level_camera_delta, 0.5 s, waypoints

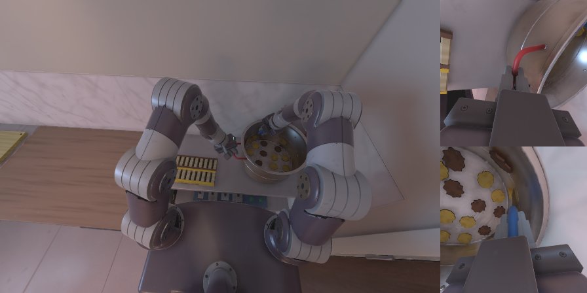R 226 640 519, -17 91 37, -44 -41 80, 18. L 70 666 406, 49 87 7, 86 -50 11, 9. Base. Camera 1613, 0 83 55, 100 0 0

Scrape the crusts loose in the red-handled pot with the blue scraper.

R500507503502499500482 L501500499499501500491 B501501500
